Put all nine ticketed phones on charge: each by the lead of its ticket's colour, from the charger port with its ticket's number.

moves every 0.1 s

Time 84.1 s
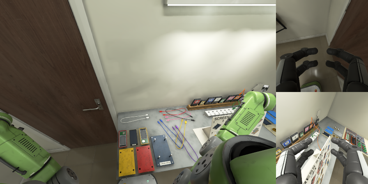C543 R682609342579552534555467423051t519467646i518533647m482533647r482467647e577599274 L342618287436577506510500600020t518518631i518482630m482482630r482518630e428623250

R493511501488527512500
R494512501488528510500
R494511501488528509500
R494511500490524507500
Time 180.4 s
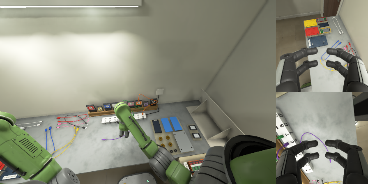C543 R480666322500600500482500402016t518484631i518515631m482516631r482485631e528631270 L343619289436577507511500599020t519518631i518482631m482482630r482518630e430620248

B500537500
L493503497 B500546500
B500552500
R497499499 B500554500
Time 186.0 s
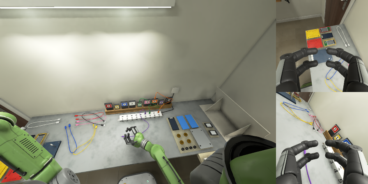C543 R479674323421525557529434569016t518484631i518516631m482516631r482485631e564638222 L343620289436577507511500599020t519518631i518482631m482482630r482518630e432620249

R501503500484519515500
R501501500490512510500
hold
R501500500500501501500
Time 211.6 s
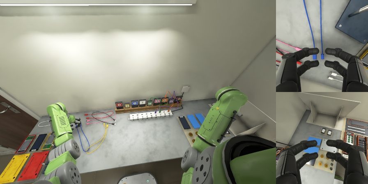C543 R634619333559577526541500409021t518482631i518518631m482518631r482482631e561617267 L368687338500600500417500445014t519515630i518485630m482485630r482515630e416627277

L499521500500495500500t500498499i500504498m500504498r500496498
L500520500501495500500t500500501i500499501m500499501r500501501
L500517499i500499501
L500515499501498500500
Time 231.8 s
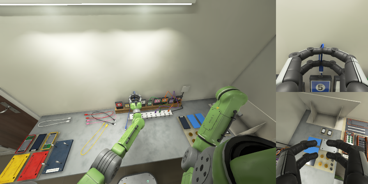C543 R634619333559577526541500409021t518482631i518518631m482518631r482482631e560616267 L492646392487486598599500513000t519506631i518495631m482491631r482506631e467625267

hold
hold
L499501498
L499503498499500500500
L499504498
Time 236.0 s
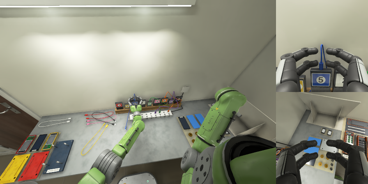C543 R634620333559577526541500409021t518482631i518518631m482518631r482482631e560617266 L492652389486488598599500514018t519517630i518483631m482483631r482517631e468627267

L502496468499495500500
L501497463497490500500
L499499465492483499500
L496502470486478499500
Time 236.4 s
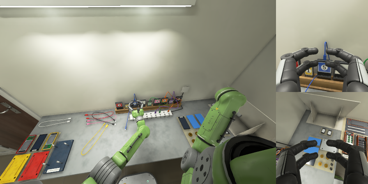C543 R634620333559577526541500409021t518482631i518518631m482518631r482482631e560617267 L493652376470495595595501530018t519517630i518483631m482483631r482516630e468626259

L494506475481478498500
L493509478477481497500
L491510482474485497500e508484504
L489510484473488496500e504486506
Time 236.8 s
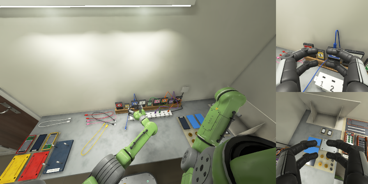C543 R634620333559577526541500409021t518482631i518518631m482518631r482482631e560617266 L489656368450522584587510549018t519517630i518483631m482483631r482516630e472619260

Re500500500 L487511486472491495500e502485507
L487511488471494494500e500488509
L486512489471497493500
L487512490471499493500
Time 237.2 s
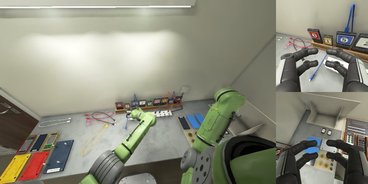C543 R634621333559577526541500409021t518482631i518518631m482518631r482482631e560618267 L484663362447560560584525549018t519517630i518483631m482483631r482516630e472614262

L485512491471502492500e493488512
L485513491472505491500e491493512
L485514491474507489500
L485514491475509488500e488494512
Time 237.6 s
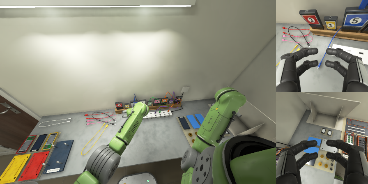C543 R634620333559577526541500409021t518482631i518518631m482518631r482482631e560618267 L479670358461585536590529531018t519517630i518483631m482483631r482516630e468610267

L485515491476512487500e487497513
L486516492477514486500e486497514
L488518493480515485500e486501516
Re499497498 L489518495482515484500e486504518
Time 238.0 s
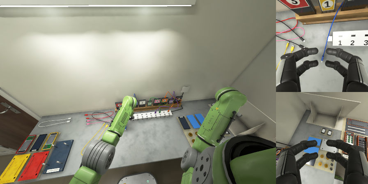C543 R634619333559577526541500409021t518482631i518518631m482518631r482482631e560617267 L474677354484598513599515505018t519517630i518483631m482483631r482516630e462608272

L491518496485514485500
L494514498489511487500
L497516497494507493500
L498515498498503497500
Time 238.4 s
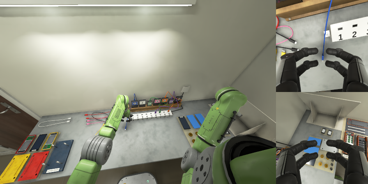C543 R634620333559577526541500409021t518482631i518518631m482518631r482482631e560616266 L473684353500600500600500490018t519517630i518483631m482483631r482516630e459610278

L499511498
hold
hold
hold
L500508495
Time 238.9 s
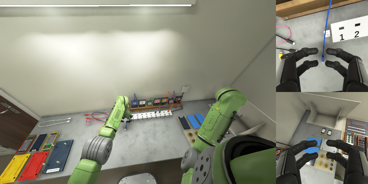C543 R634620333559577526541500409021t518482631i518518631m482518631r482482631e560616266 L473686353500600500600500490018t519517630i518483631m482483631r482516630e458611278

L502517491500501500500
L502522490
L501520493
L501518496
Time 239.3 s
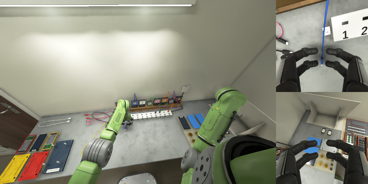C543 R634620333559577526541500409021t518482631i518518631m482518631r482482631e560616266 L474693351500600500599500490018t519517630i518483631m482483631r482516630e459614277

L500516498
L499512499
L499509499
L499506499
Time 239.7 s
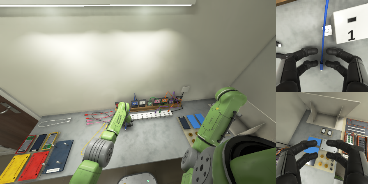C543 R634620333559577526541500409021t518482631i518518631m482518631r482482631e560616266 L474699350500600500599500490018t519517630i518483631m482483631r482516630e459617277

L499504499
L499502499
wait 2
Lt500498500i500503500m500503500r500497500
Lt500496500i500505500m500505500r500495500
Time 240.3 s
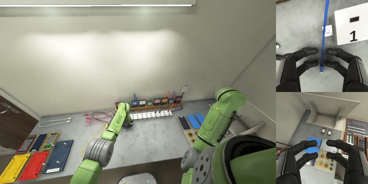C543 R634620333559577526541500409021t518482631i518518631m482518631r482482631e560616266 L474700350500600500599500490017t519516630i518484630m482484631r482516630e459617277

Lt500496500i500505500m500505500
Lt500496500i500505500m500505500r500495500
Lt500497500i500505500m500505500r500495500
Lt500497500i500505500m500505500r500495500
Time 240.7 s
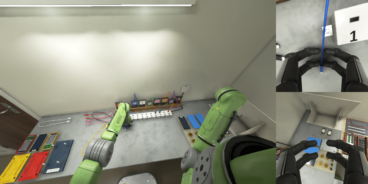C543 R634620333559577526541500409021t518482631i518518631m482518631r482482631e560616266 L474700350500600500599500490006t519511630i518490631m482490631r482510631e459617277

Lt500496500i500505500m500505500r500495500
Lt500496500i500505500m500500499r500500499
Lt500496500i500505500m500500499r500501499
Lt500495499i500506499
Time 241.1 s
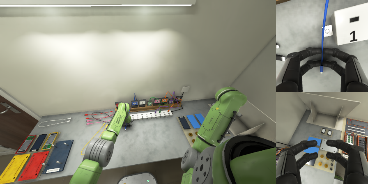C543 R634620333559577526541500409021t518482631i518518631m482518631r482482631e560616266 L474700350500600500599500490000t519509631i518492632m482491631r482509631e459617277

Lt500495496i500508495m500508496r500492496
Lt500488491i500518486m500518489r500481489
Lt500487489i500520484m500520487r500480487
Lt500489492i500518487m500517489r500483489
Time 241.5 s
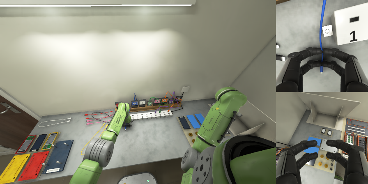C543 R634620333559577526541500409021t518482631i518518631m482518631r482482631e560616266 L474700350500600500599500490000t518507630i518494630m482493630r482508630e459617277

Lm500518489r500482489
Lt500489493i500519488m500518488r500481488
Li500519487m500519487
R498500499501500499500t500497500i500503500m500503500r500497500
